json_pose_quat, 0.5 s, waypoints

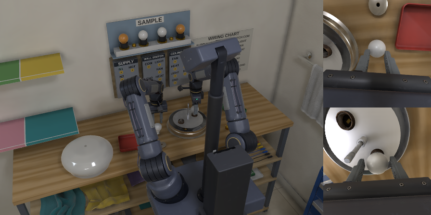R 532 -195 954, 0 0 -100, 96 -28 0, 56. L 504 46 954, 0 0 -100, 17 99 0, 32. Base. Camera -819 460 2042, 77 -26 -58, -34 -94 -3
{"right": {"position": [0.532, -0.195, 0.954], "rotation": [0.001, -0.799, -0.601, 0.000], "gripper": 0.056}, "left": {"position": [0.504, 0.046, 0.954], "rotation": [0.000, -0.086, -0.996, 0.001], "gripper": 0.032}, "base": [0.000, 0.000, 0.000]}

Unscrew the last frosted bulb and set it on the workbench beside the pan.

{"right": {"position": [0.533, -0.195, 0.953], "rotation": [0.002, -0.944, -0.329, 0.000], "gripper": 0.045}, "left": {"position": [0.503, 0.046, 0.955]}, "base": [0.001, 0.000, 0.000]}
